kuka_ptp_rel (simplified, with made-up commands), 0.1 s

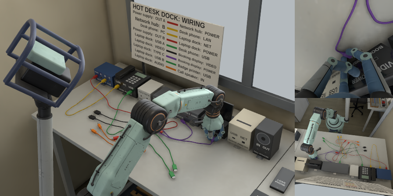R joints 9 30 66 4 67 -27, 612 -83 16, 6 2 -100, 95 30 6, 23, tips 0 28 102, 13 7 147, -14 8 147. Torso joints 41. Base. Camera -501 -759 1179, 59 56 -58, 65 -76 -7

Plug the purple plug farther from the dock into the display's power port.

GRIP(7.5)
SET_index({index_x -3.3, index_y -1.0, index_z -1.2})
SET_middle({middle_x 2.7, middle_y -1.2, middle_z -1.4})
